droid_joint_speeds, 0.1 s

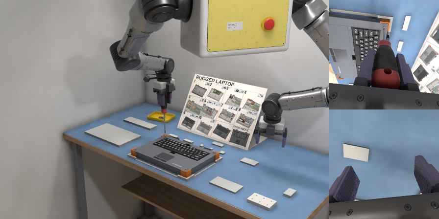R joints -31 33 -25 114 2 -69 77, 172 -281 120, 14 -11 -98, -62 -79 0, 94. L joints 53 11 -81 61 57 -74 77, 553 55 210, 0 0 -100, 44 -90 0, 31. Torso joints 655. Base. Camera -1161 608 829, 89 -29 -34, -31 -95 -1

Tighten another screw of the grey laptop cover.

[0.01, 0.00, 0.00, 0.00, 0.00, 0.00, 0.00, 0.00, -0.20, -0.07, 0.42, -0.07, -0.32, -0.15, 1.97, 0.76, 0.000, 0.000, 0.000, 0.00]
